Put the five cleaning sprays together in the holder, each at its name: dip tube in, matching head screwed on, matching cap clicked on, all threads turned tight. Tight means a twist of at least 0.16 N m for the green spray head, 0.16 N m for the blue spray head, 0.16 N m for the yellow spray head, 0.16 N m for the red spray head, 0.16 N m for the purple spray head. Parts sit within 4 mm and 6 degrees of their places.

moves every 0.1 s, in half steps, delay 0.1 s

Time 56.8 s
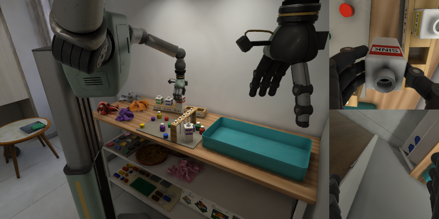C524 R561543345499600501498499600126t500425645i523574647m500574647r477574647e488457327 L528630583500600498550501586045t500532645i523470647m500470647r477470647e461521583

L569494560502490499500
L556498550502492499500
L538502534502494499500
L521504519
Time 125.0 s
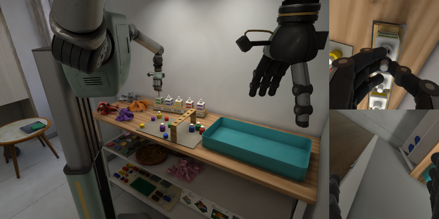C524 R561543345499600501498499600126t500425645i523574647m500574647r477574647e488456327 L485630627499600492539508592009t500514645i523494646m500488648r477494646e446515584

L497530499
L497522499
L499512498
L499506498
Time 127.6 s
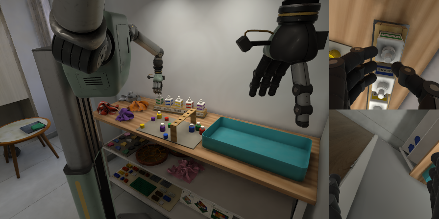C524 R561543345499600501498499600126t500425645i523574647m500574647r477574647e488456327 L485631624499600492535507593020t500520645i523482647m500482646r477482647e445514584

L498490434503466501500t500508500i500492500m500492501r500492500
L499494429503464501500t500511500i500489500m500489500r500489500
L497496430503464501500t500510500i500491500m500491500r500491500
L499498429503464501500
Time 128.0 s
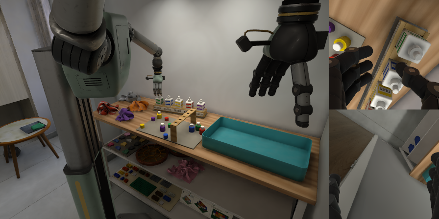C524 R561543345499600501498499600126t500425645i523574647m500574647r477574647e488457328 L485629609500600495507505600039t500529645i523472647m500472647r477472647e435509582

L499500429503464501500m500497500r500497500
L498504427500462500500
L497510430500462500500
L498520434502464499500
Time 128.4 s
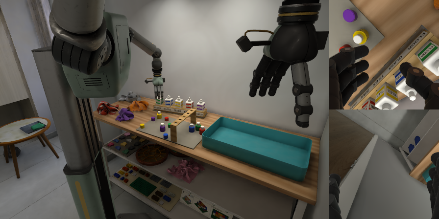C524 R561543345499600501498499600126t500425645i523574647m500574647r477574647e488457328 L485630594500600496479504598046t500533645i523469647m500469647r477469647e431507582

L499530437502464499500
L498540448502464499500
L498550461503466501500
L498552473503468501500
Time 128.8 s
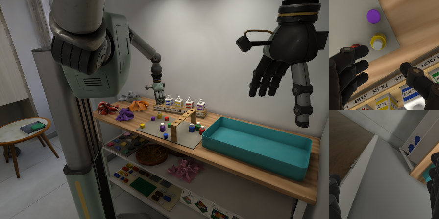C524 R561543345499600501498499600126t500425645i523574647m500574647r477574647e488457328 L485639583500600498454502589046t500533645i523469647m500469647r477469647e435510583

L498548486502472499500
L498540492501482497500
L499530496501492497500
L497514499500496500500
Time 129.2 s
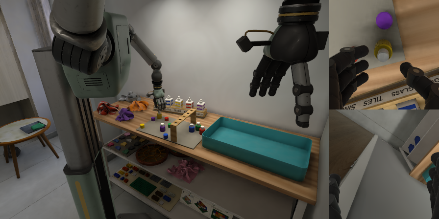C524 R561543345499600501498499600126t500425645i523574647m500574647r477574647e488457328 L485648581501600499442501581046t500533645i523469647m500469647r477469647e440514583

hold
hold
hold
hold
L499514498
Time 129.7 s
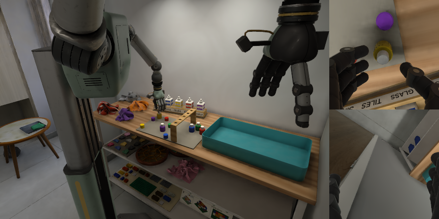C524 R561543345499600501498499600126t500425645i523574647m500574647r477574647e488457328 L485649581501600498441502581046t500533645i523469647m500469647r477469647e441515583

L499532496
L497548497502500499500
L499554498
L497546499
